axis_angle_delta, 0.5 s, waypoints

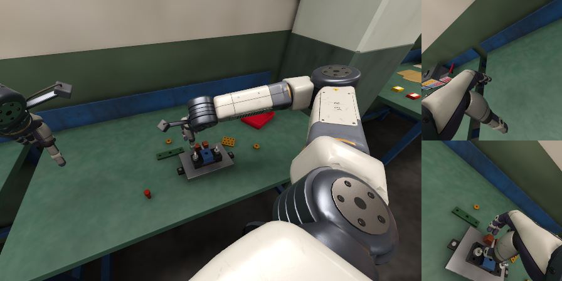R 489 -343 140, 4 -1 -100, 91 -40 4, 33, tips 15 23 124, 24 70 125, 6 71 125, -10 40 66, -21 40 59. L 624 -2 253, 0 0 -100, -100 0 0, 96, tips 15 12 123, 21 -106 124, 4 -106 125, -13 -107 122, -28 -104 102. Base. Head -46 43. Camera 107 -60 583, 51 -53 -68, -72 -69 0

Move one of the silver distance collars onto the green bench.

right position: -2.0 -0.5 -5.5; rotation: -0.02 0.99 0.10 0.3; gripper: 3.3; thumb: 0.0 0.0 0.0; index: 0.0 0.0 0.0; middle: 0.0 0.0 0.0; ring: 0.0 0.0 0.0; little: 0.0 0.0 0.0
left position: 0.0 0.0 0.0
base: 0.0 0.0 0.0
head: 0.0 -0.1
